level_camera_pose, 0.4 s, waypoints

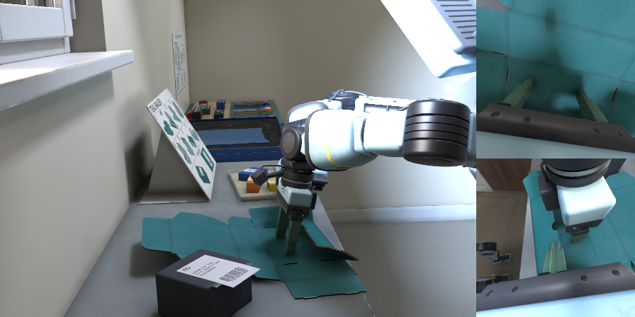R 124 414 1191, -8 72 -69, -97 -22 -12, 0. L 81 446 1115, -19 98 -3, -12 0 99, 85. Base. Camera 1282, -1 23 97, 100 4 0
R531603548492572431403478488000 L520611529481598497488500599085 B500500500

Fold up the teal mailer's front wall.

R529611548492574433403479489000 L521614529483598496490503599085
